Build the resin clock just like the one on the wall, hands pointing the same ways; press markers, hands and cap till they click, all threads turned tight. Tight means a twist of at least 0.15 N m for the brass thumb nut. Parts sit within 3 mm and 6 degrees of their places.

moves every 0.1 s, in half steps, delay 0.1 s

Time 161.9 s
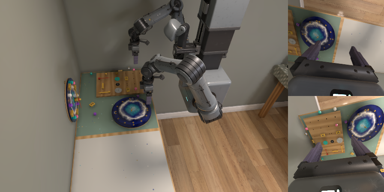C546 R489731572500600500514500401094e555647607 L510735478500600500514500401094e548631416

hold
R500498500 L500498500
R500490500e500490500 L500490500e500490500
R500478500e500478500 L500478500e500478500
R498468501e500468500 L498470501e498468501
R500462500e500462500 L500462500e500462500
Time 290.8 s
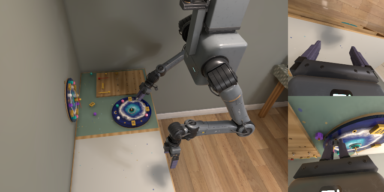C546 R495802538447581475544501410021e596719591 L541770392494598481521482404094e633722416

hold
R503506500
R502498499
hold
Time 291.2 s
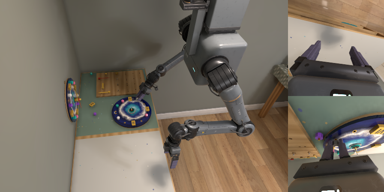C546 R495802538447581475544501410021e596719591 L541770392494598481521482404094e633722416

hold
R498502501
R500504500
R503508500
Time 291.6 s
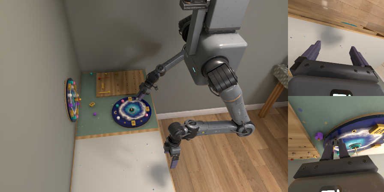C546 R495802538448582475544501410021e596719591 L541770392494598481521482404094e633722416

R503512500
R504514499
hold
hold
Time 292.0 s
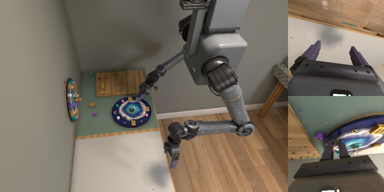C546 R495802538447581475544501410021e596719591 L541770392494598481521482404094e633722416

R503506500
R502500499
hold
R500498500
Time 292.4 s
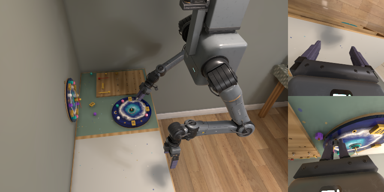C546 R495802538448582475544501410021e596719591 L541770392494598481521482404094e633722416

hold
hold
hold
R500504500
R500506500
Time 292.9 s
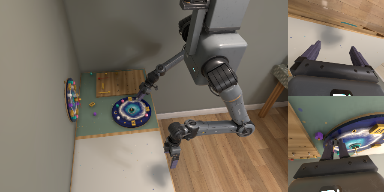C546 R495802538448582475544501410021e596719591 L541770392494598481521482404094e633722416

R500506500
R500508500
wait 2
R499506498
hold
R498506501
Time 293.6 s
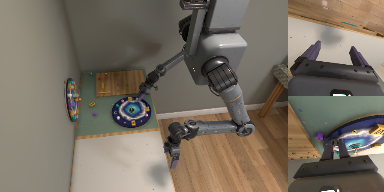C546 R495802538448582475544501410021e596719591 L541770392494598481521482404094e633722416

R501506502
R500506500
R502506499
R500506497
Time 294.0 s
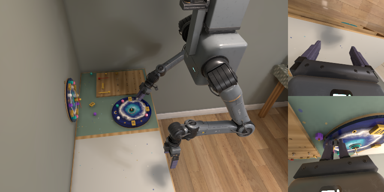C546 R495802538448582475544501410021e596719591 L541770392494598481521482404094e633722416

hold
R499506496
hold
R496506495
R495506496
R496506498
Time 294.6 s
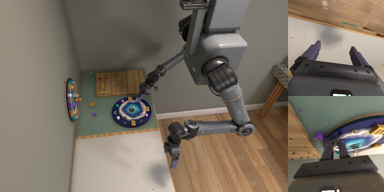C546 R495802538448582476544501410021e596719591 L541770392494598481521482404094e633722416

R496506498
R494504499
R494504502
R497506502
R497504502500502500500
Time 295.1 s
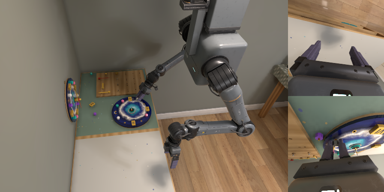C546 R495802538449582475544500410021e595719591 L541770392494598481521482404094e633722416

R498504504
R499506506
R501506504
R502506503
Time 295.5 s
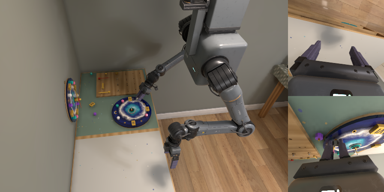C546 R495802538448582475544500410021e596719591 L541770392494598481521482404094e633722416

R504506502
hold
R504506502
R503504500
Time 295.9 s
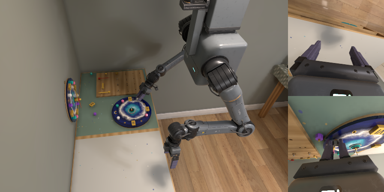C546 R495803538448582475544500410021e596719591 L541770392494598481521482404094e633722416

R502504499
R502504499
R502506499500498500500
R502506499
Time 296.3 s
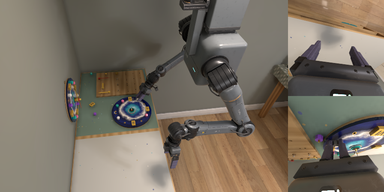C546 R495803538448582476544501410021e596719590 L541770392494598481521482404094e633722416

R500508500500500500500
R500510500
R500512500500500500500
R503510500
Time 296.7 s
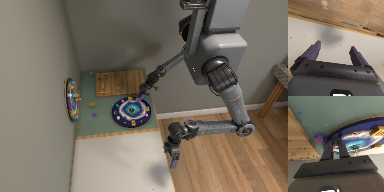C546 R495803538448581475544500410021e596719590 L541770392494598481521482404094e633722416

R503508500500500500500
hold
R502508499499500498500
R502500499500500500500
hold
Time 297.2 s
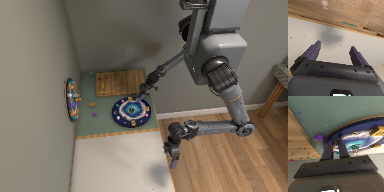C546 R495803538447581474544500410021e596719591 L541770392494598481521482404094e633722416

hold
hold
hold
R500500500500500500516
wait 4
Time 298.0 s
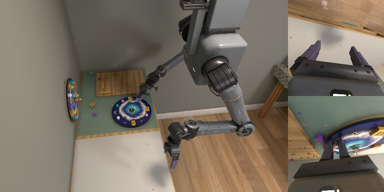C546 R496803538447581474544500410021e596719591 L541770392494598481521482404094e633722416

hold
hold
hold
R500480500
R498464497
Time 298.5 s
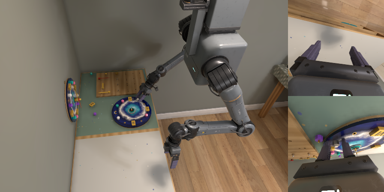C546 R496803538447581474544500410037e596719591 L541770392494598481521482404094e633722416

R488468494
R481482492
R485490494
hold
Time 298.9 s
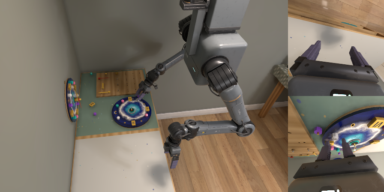C546 R493797537447581474544500410037e595718592 L541770392494598481521482404094e633722416

hold
R500502500500500500463
hold
hold
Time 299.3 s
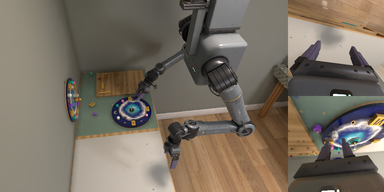C546 R493797537447581474544500410037e595719592 L541770392494598481521482404094e633722416

hold
hold
hold
hold
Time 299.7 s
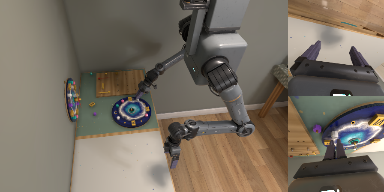C546 R493797537447581474544500410003e595719592 L541770392494598481521482404094e633722416

hold
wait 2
R500506500
R500512500
R502516499
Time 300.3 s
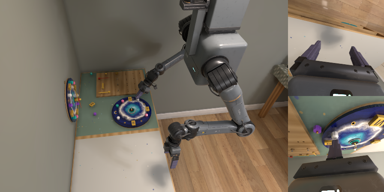C546 R493798537447581474544500410000e595719591 L541770392494598481521482404094e633722416

R502518499
R503522500
R506528501
R506528501
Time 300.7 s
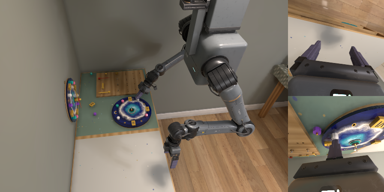C546 R493799537446580474544500410000e595719591 L541770392494598481521482404094e633722416

hold
hold
R504516499
R504504502502498496500
R505486506502492496500
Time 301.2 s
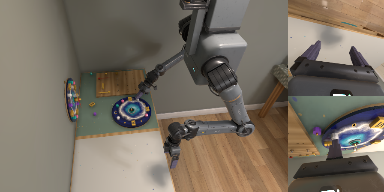C546 R493799537446580474544500410000e595719591 L541770392494598481521482404094e633722416

R505470514502484496537
R502470529502464496500
R504482542502446496500
R506494551500438497500
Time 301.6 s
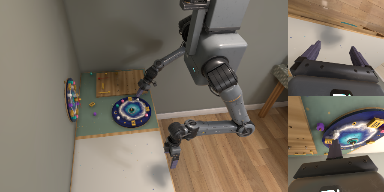C546 R494795540453582467557500418000e591715599 L541770392494598481521482404094e633722416

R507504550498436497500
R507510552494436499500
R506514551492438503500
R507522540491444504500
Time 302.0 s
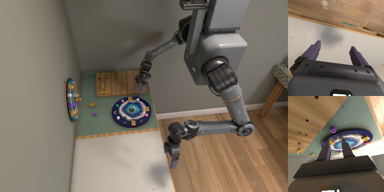C546 R495795551474582449588499453037e576706612 L541770392494598481521482404094e633722416

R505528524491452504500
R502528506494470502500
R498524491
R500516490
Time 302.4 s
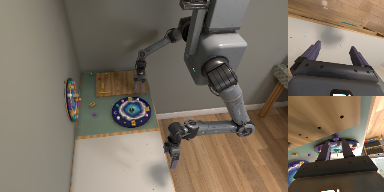C546 R496800557491578438599500486037e563705612 L541770392494598481521482404094e633722416

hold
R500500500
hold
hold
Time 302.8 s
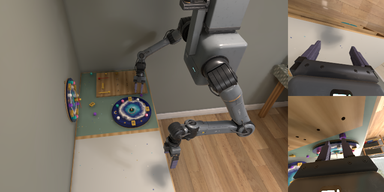C546 R496802555491578438599500486037e562706611 L541770392494598481521482404094e633722416

hold
R519492516502496499500
R535486526503494500500
R533496520503494500500
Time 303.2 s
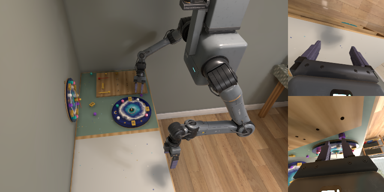C546 R498801556492578438599500487037e563705612 L541770392494598481521482404094e633722416

R520508503
R508508494
hold
hold
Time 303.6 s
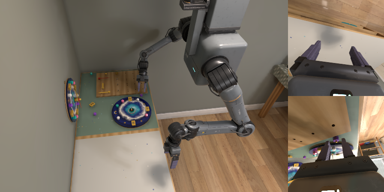C546 R503801558494579439599500490037e566703614 L541770392494598481521482404094e633722416

hold
hold
R497514490
R496528478
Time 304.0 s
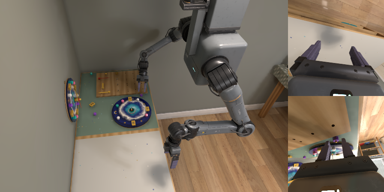C546 R502802558494579439599500490037e566703614 L541770392494598481521482404094e633722416

R498528477
R498520484
hold
hold
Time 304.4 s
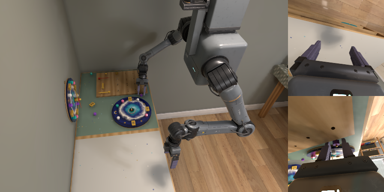C546 R502807554494579439599500490037e564707610 L541770392494598481521482404094e633722416

R500500500
R500500500501500502463
hold
hold
hold
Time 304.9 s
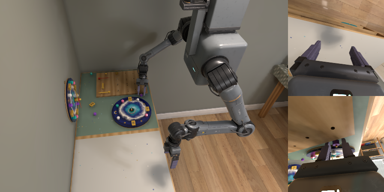C546 R502807554493579439599501490037e564707610 L541770392494598481521482404094e633722416

hold
hold
hold
hold
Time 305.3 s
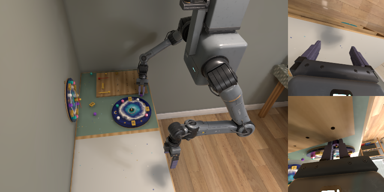C546 R502807554493579439599501490021e564707610 L541770392494598481521482404094e633722416

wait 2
R500486500
R498470501500502497500
R496456505496516488500
R492450506492532479500
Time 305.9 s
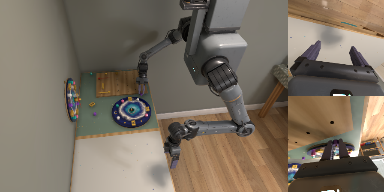C546 R502803554493579439599499488021e565706611 L541770392494598481521482404094e633722416

R490464507488544471500
R488482507486550465500
R488494507485554464500
R486498508486554465500
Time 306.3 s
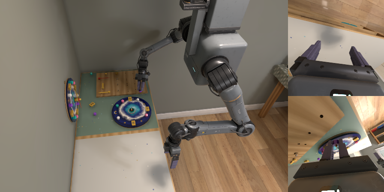C546 R499796556490575435586474456021e568704613 L541770392494598481521482404094e633722416

R489498508486554465500
R486498508486554465500
R486498508486554465500
R487498510486552465500
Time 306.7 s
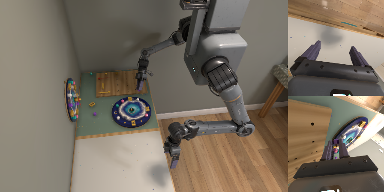C546 R496796558482572433552449431021e573708610 L541770392494598481521482404094e633722416

R487498510485552464500
R487500510484552465500
R487500510484552465500
R487500510482552463500
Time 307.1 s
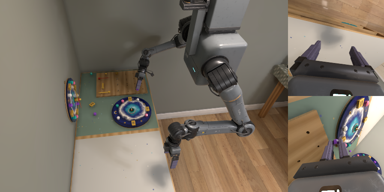C546 R494795560475570434507433426021e576712606 L541770392494598481521482404094e633722416

R486500511480550463500
R487500510478550464500
R486500508478550464500
R489502508478548464500
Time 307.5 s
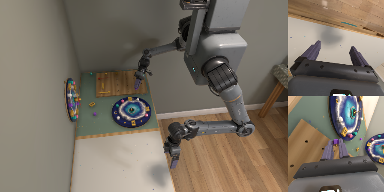C546 R491795562468568434461427444021e578716601 L541770392494598481521482404094e633722416

R486500511477548462500
R487500510475548464500
R487502510474548465500
R487502510474548465500
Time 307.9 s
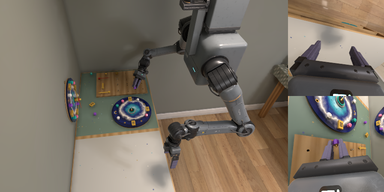C546 R488795564463565434426436478021e579719596 L541770392494598481521482404094e633722416

R487502510472546463500
R487502510471546464500
R486502511472548466500
R487504510472548466500
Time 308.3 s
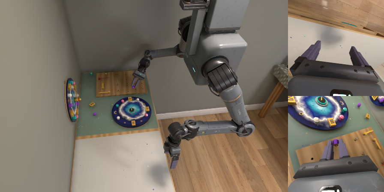C546 R485796566457562435411459520021e579723591 L541770392494598481521482404094e633722416

R487506510472548466500
R487508510473546468500
R489518508477540470500
R492528509482532476500
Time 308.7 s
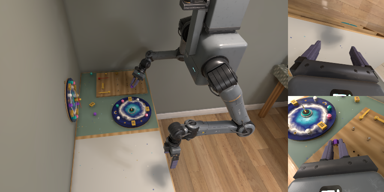C546 R482798568450561439418489556021e579726585 L541770392494598481521482404094e633722416

R495528506490518487500
R500524500
R500514500
R500506500500500500500
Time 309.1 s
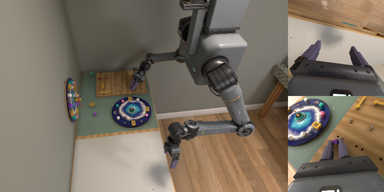C546 R481803569448561440424500565021e577728582 L541770392494598481521482404094e633722416

hold
hold
R500498500500500500516
hold
R500500500
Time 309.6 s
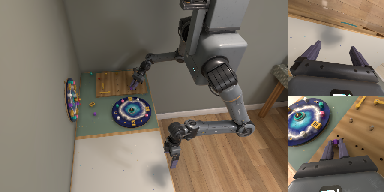C546 R481803569448561440424500565021e576728582 L541770392494598481521482404094e633722416

hold
hold
hold
hold
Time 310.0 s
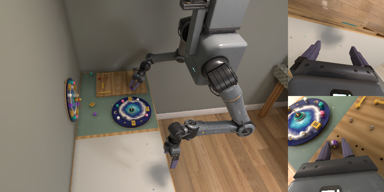C546 R481803569448562440424500565037e576728582 L541770392494598481521482404094e633722416

hold
hold
hold
hold
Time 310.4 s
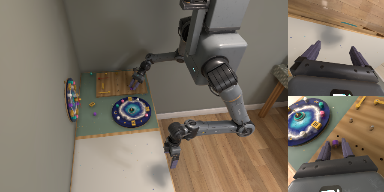C546 R481803569448561440424500565037e576728582 L541770392494598481521482404094e633722416

hold
R498490497508500494500
R495478494516500485500e507512470
R494476492525500476500e484530422
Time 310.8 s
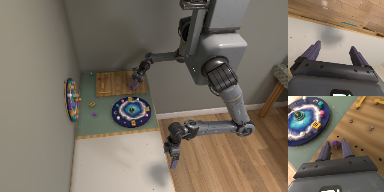C546 R481802569451566443424500565037e577728582 L541770392494598481521482404094e633722416

R494478492533500470500e455540384
R496480491536500468500e430532367
R497484492539500466500e419516373
R496486491542500463500e426502395
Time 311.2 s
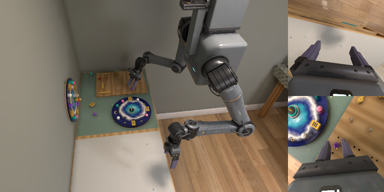C546 R480797567467586462425500566037e569735560 L541770392494598480521482404094e633722416

R496484491546500461500e449498426
R495484494546500458500e478498467
R495488494548500457500e492498513
R496492491547500460500e489498546
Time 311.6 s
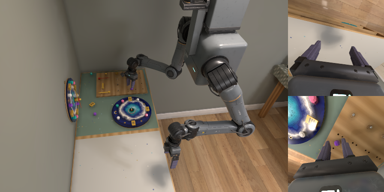C546 R479794566495600494425500566037e558735544 L541770392494598480521482404094e633722416

R500502493542500463500e476496555
R501512494534502469500
R502520499521500482500
R502522503510500493500
